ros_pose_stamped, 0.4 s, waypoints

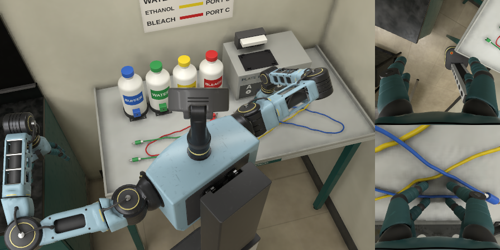R 273 -567 18, 1 0 -100, 41 91 0, 32, tips 19 -24 132, 19 24 131, -19 24 131, -19 -23 131. L 409 365 316, 0 0 -100, 0 -100 0, 112, tips 19 66 131, 19 -66 131, -19 -66 131, -19 66 131. Base. Camera -389 349 1325, 50 -35 -79, -62 -79 -4
right_pose: {position: {x: 0.2728, y: -0.5672, z: 0.0179}, orientation: {x: 0.212, y: 0.977, z: 0.000, w: 0.003}}
right_gripper: {position: 0.0322}
right_thumb: {thumb_x: 0.0187, thumb_y: -0.0243, thumb_z: 0.1316}
right_index: {index_x: 0.0186, index_y: 0.0241, index_z: 0.1312}
right_middle: {middle_x: -0.0186, middle_y: 0.0239, middle_z: 0.1308}
right_ring: {ring_x: -0.0186, ring_y: -0.0233, ring_z: 0.1308}
left_pose: {position: {x: 0.4092, y: 0.3649, z: 0.3164}, orientation: {x: -1.000, y: 0.000, z: 0.001, w: 0.001}}
left_gripper: {position: 0.1117}
left_thumb: {thumb_x: 0.0186, thumb_y: 0.0661, thumb_z: 0.1310}
left_index: {index_x: 0.0186, index_y: -0.0661, index_z: 0.1310}
left_middle: {middle_x: -0.0186, middle_y: -0.0661, middle_z: 0.1310}
left_ring: {ring_x: -0.0186, ring_y: 0.0661, ring_z: 0.1310}
base: {forward: 0.0000, left: 0.0000, turn_left: 0.000}

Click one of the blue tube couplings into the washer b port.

right_pose: {position: {x: 0.2735, y: -0.5650, z: 0.0390}, orientation: {x: 0.170, y: 0.985, z: 0.000, w: 0.003}}
right_gripper: {position: 0.0317}
right_thumb: {thumb_x: 0.0190, thumb_y: -0.0236, thumb_z: 0.1306}
right_index: {index_x: 0.0186, index_y: 0.0239, index_z: 0.1308}
right_ring: {ring_x: -0.0186, ring_y: -0.0244, ring_z: 0.1314}
left_pose: {position: {x: 0.4090, y: 0.3649, z: 0.3167}, orientation: {x: -1.000, y: 0.000, z: 0.001, w: 0.001}}
base: {forward: -0.0001, left: 0.0001, turn_left: 0.000}
